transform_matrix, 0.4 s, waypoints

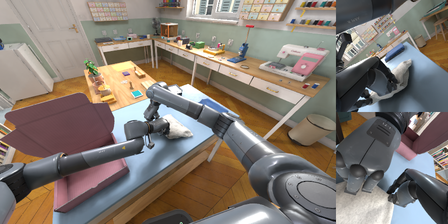R 602 -62 56, 7 -27 -96, -22 94 -28, 0, tips 13 39 123, 24 51 125, 6 45 63, -14 43 56. L 508 -108 60, 14 -30 -94, -46 82 -33, 0, tips 15 -37 124, 24 -50 125, 6 -50 123, -13 -48 121. Base. Head -14 43. Camera 131 -20 578, 71 -18 -68, -25 -97 0
right matrix: -0.973 -0.220 0.071 0.602 -0.231 0.935 -0.269 -0.062 -0.007 -0.278 -0.961 0.056; gripper: 0.000; thumb: 0.013 0.039 0.123; index: 0.024 0.051 0.125; middle: 0.006 0.045 0.063; ring: -0.014 0.043 0.056
left matrix: -0.876 -0.461 0.144 0.508 -0.482 0.823 -0.301 -0.108 0.020 -0.333 -0.943 0.060; gripper: 0.000; thumb: 0.015 -0.037 0.124; index: 0.024 -0.050 0.125; middle: 0.006 -0.050 0.123; ring: -0.013 -0.048 0.121
base: 0.000 0.000 0.000
head: -0.250 0.750

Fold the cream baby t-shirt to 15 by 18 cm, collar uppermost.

right matrix: -0.969 -0.232 0.085 0.597 -0.247 0.915 -0.318 -0.046 -0.004 -0.329 -0.944 0.042; thumb: 0.019 0.060 0.115; index: 0.022 0.030 0.115; ring: -0.013 0.043 0.056
left matrix: -0.872 -0.457 0.174 0.503 -0.488 0.801 -0.345 -0.092 0.018 -0.386 -0.922 0.045; thumb: 0.020 -0.064 0.112; index: 0.023 -0.033 0.117; middle: 0.006 -0.044 0.120; ring: -0.013 -0.049 0.121
head: -0.248 0.749
